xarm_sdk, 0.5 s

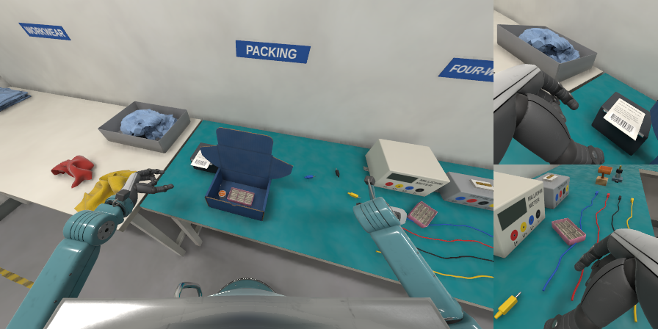R 370 -432 89, 54 -15 -83, -31 -95 -3, 50, tips 16 2 125, 15 91 126, 6 44 74. L 450 279 152, 55 -65 -53, -76 -64 1, 39, tips 15 -9 124, 16 -84 125, 6 -43 75. Base. Head 0 50. Camera 132 0 615, 64 0 -77, 0 -100 0
right.set_servo_cartesian([370.3, -432.1, 88.7, -178.2, -34.1, -18.9])
right.set_gripper_position(442)
right.move_thumb(15.5, 2.3, 124.6)
right.move_index(15.2, 90.8, 125.6)
right.move_middle(6.3, 43.6, 74.2)
left.set_servo_cartesian([450.2, 279.0, 151.7, 179.4, -58.2, -49.4])
left.set_gripper_position(346)
left.move_thumb(15.5, -9.4, 124.5)
left.move_index(15.5, -83.7, 125.3)
left.move_middle(6.1, -43.2, 74.6)
base.move(0.0, 0.0, 0.0)
head.move(-0.1, 50.4)

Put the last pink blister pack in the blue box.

right.set_servo_cartesian([367.9, -572.1, 78.5, -179.9, -39.5, -42.5])
right.set_gripper_position(445)
right.move_thumb(15.6, 2.3, 124.6)
right.move_index(15.3, 91.0, 125.6)
right.move_middle(6.3, 43.6, 73.6)
left.set_servo_cartesian([450.2, 278.9, 151.6, 179.4, -58.2, -49.4])
left.set_gripper_position(349)
left.move_thumb(15.5, -9.1, 124.5)
left.move_index(15.5, -84.0, 125.3)
left.move_middle(6.1, -43.2, 74.7)
